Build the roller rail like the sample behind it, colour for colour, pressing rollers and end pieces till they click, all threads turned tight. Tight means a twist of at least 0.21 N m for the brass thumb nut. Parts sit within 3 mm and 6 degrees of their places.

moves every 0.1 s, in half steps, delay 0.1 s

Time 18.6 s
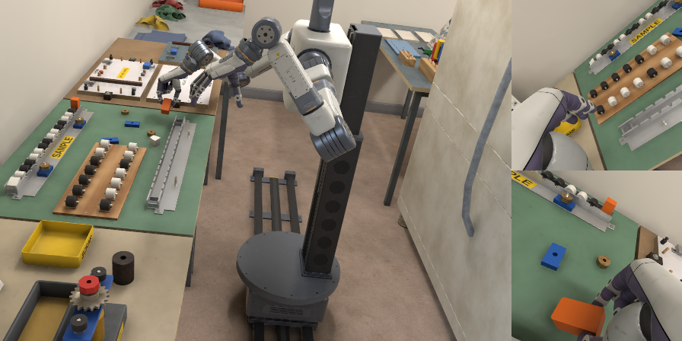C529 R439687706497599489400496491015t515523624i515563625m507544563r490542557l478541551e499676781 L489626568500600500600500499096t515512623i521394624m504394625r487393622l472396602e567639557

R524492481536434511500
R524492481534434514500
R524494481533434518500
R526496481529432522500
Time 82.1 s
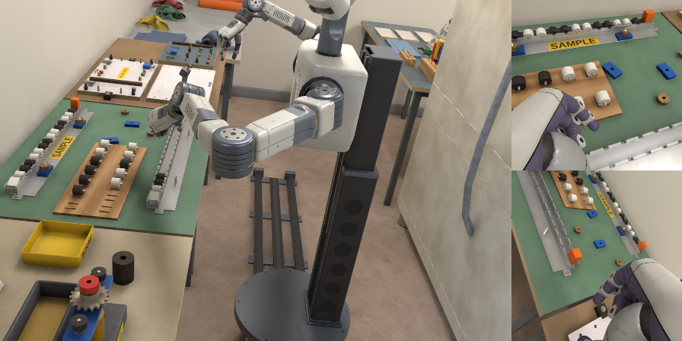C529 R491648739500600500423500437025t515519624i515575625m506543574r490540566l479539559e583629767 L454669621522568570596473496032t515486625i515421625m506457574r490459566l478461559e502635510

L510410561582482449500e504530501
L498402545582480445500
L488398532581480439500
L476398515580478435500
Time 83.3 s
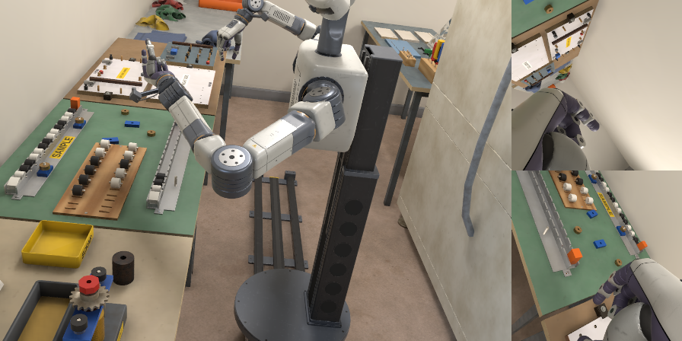C529 R491648739500600500423500437025t515519624i515575625m506543574r490540566l479539559e583629767 L428613620452426547523438425032t515486625i515421625m506457574r490459566l478461559e503645512

L419512420577478423500
L425530419577478425500
L431544418577476425500
L442560423577474427500
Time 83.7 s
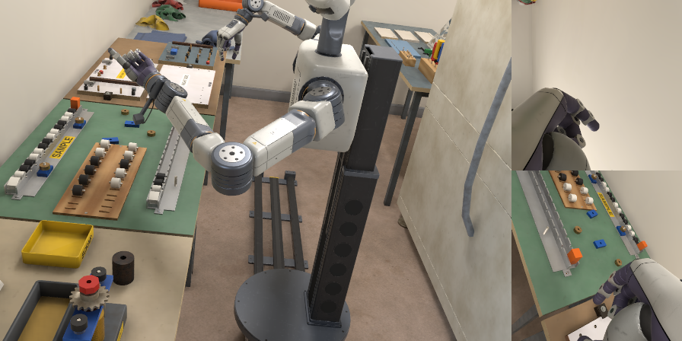C529 R491648739500600500423500437025t515519624i515575625m506543574r490540566l479539559e583629767 L410617601413451500513478403032t515486625i515421625m506457574r490459566l478461559e503645512

L452570426576472430500
L465582432576468432500
L478584438574466434500
L491590445572466434500
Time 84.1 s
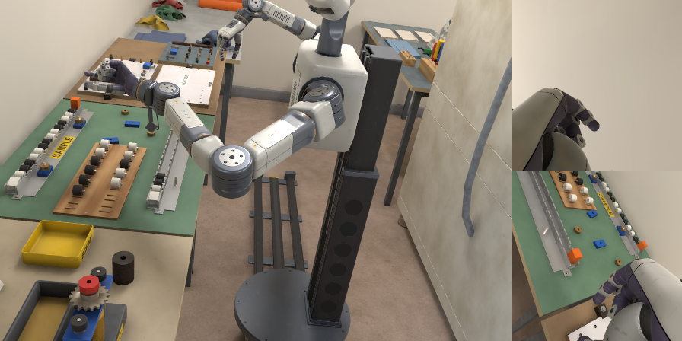C529 R491648739500600500423500437025t515519624i515575625m506543574r490540566l479539559e583629767 L401634585405507468532520407032t515486625i515421625m506457574r490459566l478461559e503648513

L500592452570464436500
L513590462567462441500
L522588469565460441500
L531582476561458444500e499514508
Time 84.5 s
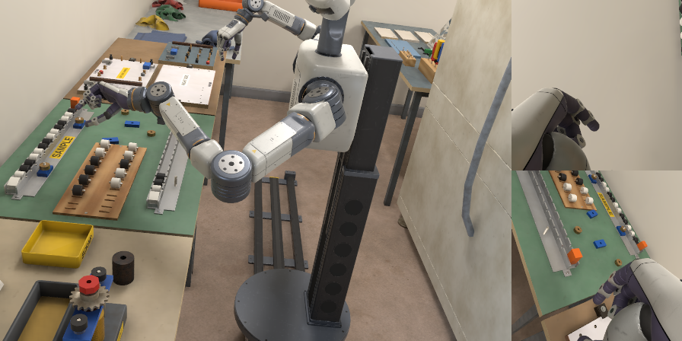C529 R491648739500600500423500437025t515519624i515575625m506543574r490540566l479539559e583629767 L402655576431563464567537436032t515486625i515421625m506457574r490459566l478461559e503653515

L538576483555458444500
L545566490550458447500
L550560494548458449500
L552554499544456452500
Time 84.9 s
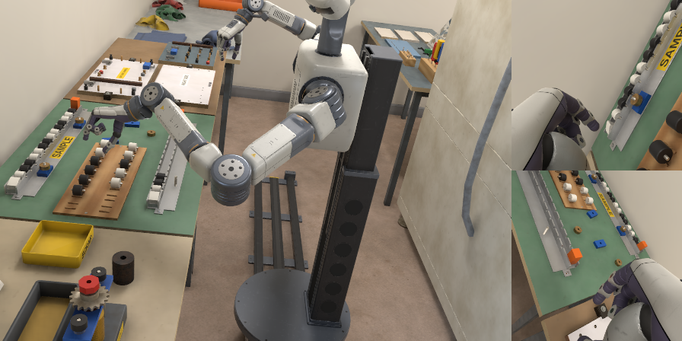C529 R491648739500600500423500437025t515519624i515575625m506543574r490540566l479539559e583629767 L412671573471594481593524472032t515486625i515421625m506457574r490459566l478461559e503656517

L551544503538458455500
L537528503526472466500
hold
L502502500
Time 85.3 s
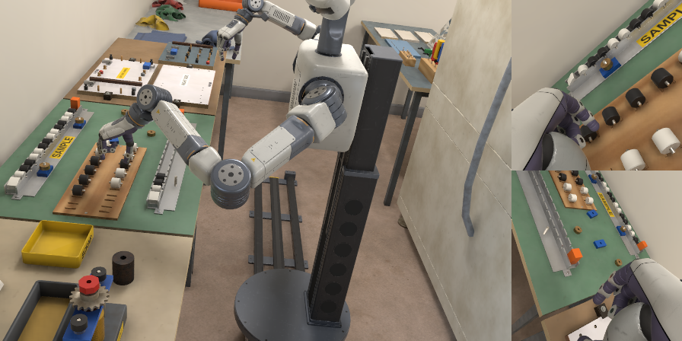C529 R491648739500600500423500437025t515519624i515575625m506543574r490540566l479539559e583629767 L422679574500600500600500499032t515486625i515421625m506457574r490459566l478461559e503659518

hold
hold
L500516500
L500538500
L500550500
